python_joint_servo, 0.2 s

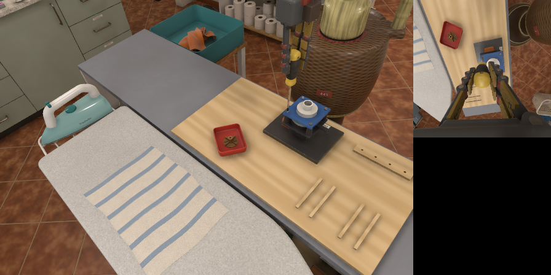R joints 9 1 22 92 1 65 -70, 549 -80 290, 0 1 -100, -87 49 0, 31. Torso joints 243. Camera 1192 33 747, -56 -35 -75, -41 90 -12
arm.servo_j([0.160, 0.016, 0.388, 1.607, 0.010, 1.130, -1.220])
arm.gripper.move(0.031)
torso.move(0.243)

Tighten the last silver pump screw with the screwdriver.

arm.servo_j([0.159, 0.014, 0.390, 1.611, 0.008, 1.129, -0.660])
arm.gripper.move(0.022)
